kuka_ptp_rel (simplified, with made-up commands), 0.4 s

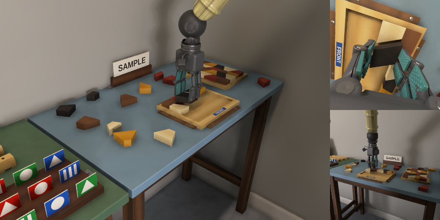R joints 152 16 -4 116 -21 -37 -62, 648 -350 69, 0 0 -100, 92 -39 0, 49. Torso joints 475. Camera 440 600 530, 25 -84 -48, -95 -31 4

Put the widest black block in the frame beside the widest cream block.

PTP_REL {A1 -0.78, A2 0.01, A3 -0.08, A4 0.20, A5 -0.19, A6 0.98, A7 0.12}
GRIP(41.8)
